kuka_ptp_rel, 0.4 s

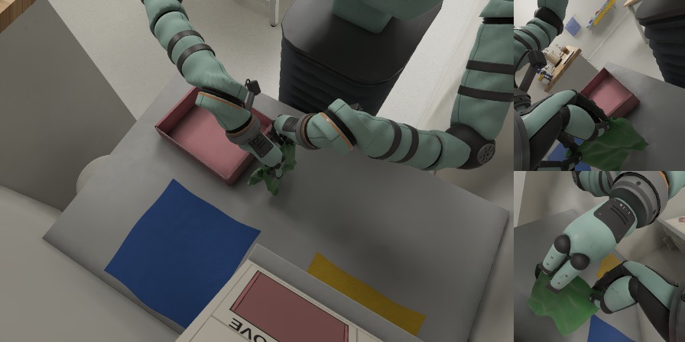R joints 66 31 -63 90 97 -66 0, 456 39 957, 0 0 -100, 13 99 0, 0, tips 13 35 102, 17 47 105, 4 48 104. L joints 37 28 -33 110 98 -102 3, 385 38 956, 0 0 -100, -2 100 0, 0, tips 14 -36 103, 18 -47 105, 4 -47 104. Torso joints 314. Base. Camera 674 181 1598, -28 -23 -93, -57 82 -3

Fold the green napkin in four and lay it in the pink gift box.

R: PTP_REL {A1 -2.51, A2 5.00, A3 1.09, A4 3.32, A5 1.30, A6 0.22, A7 -2.22}
L: PTP_REL {A1 2.58, A2 -4.99, A3 -2.55, A4 -3.83, A5 -2.58, A6 0.04, A7 0.62}
L: GRIP(0.5)
